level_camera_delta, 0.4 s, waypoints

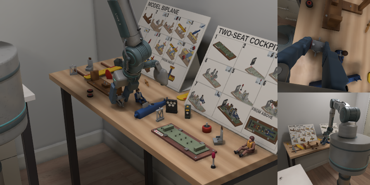R -84 695 1592, -24 85 47, 90 1 44, 36. Base. Camera 726, -2 39 92, 100 4 0

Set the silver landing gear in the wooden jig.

R497463509500499500496
